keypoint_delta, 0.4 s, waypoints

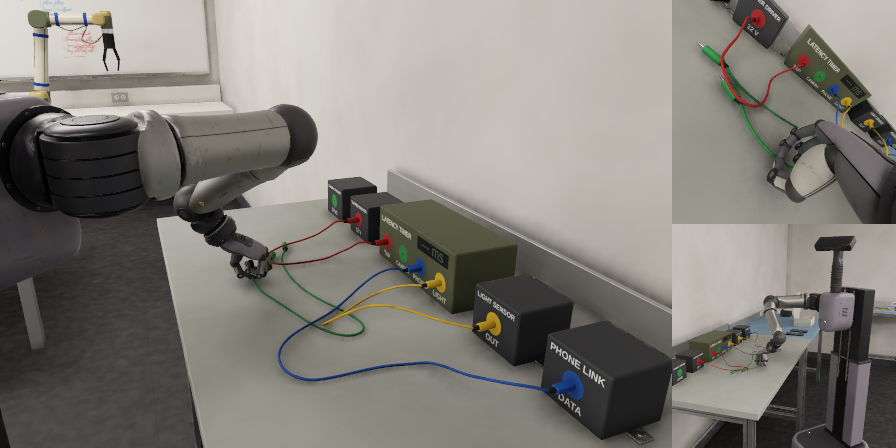R -168 469 987, 0 99 12, 100 0 3, 0, tips 16 31 91, 18 43 92, 6 37 55, -8 34 49. Base. Camera 1292, 0 33 94, 100 1 0

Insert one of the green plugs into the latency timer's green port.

R459499462509501504508501494t499504498i499496498m500500499r500501499
